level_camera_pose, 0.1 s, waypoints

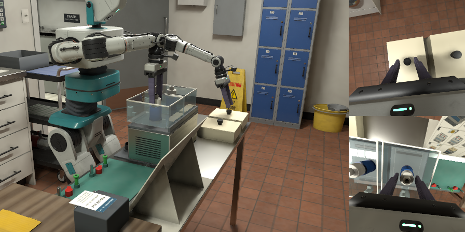R -69 420 1466, 0 100 0, -39 0 -92, 59. L 338 569 1934, 32 94 -13, -39 0 -92, 50. Base. Camera 687, 1 32 95, 100 -3 0
R483605617500600500461500408059 L584642733532594487461500408050 B500500500

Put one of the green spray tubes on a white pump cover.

R482596616500600500461500408036
